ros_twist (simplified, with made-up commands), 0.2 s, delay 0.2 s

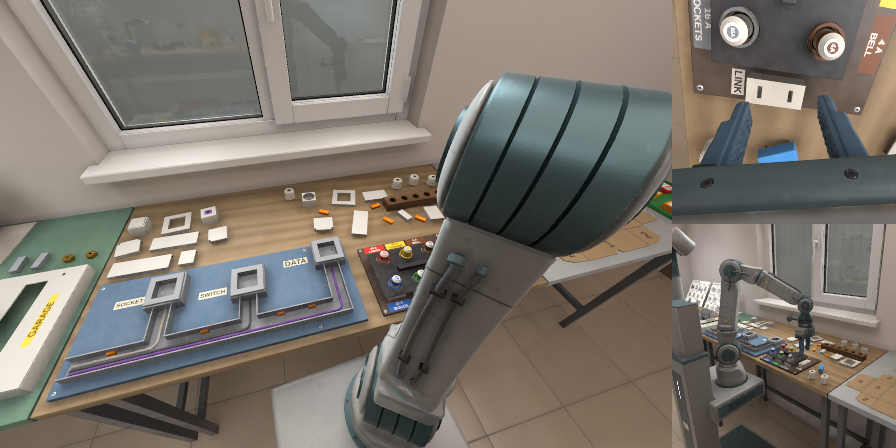R 292 -290 89, 0 1 -100, 99 17 0, 53. Base. Camera 1 125 550, 68 -22 -70, -31 -95 0

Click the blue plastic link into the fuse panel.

twist: {linear: {x: -0.001, y: -0.181, z: -0.057}, angular: {x: 0.00, y: 0.01, z: 0.38}}
gripper: {position: 0.060}
cmd_vel: {linear: {x: 0.000, y: 0.000}, angular: {z: 0.00}}
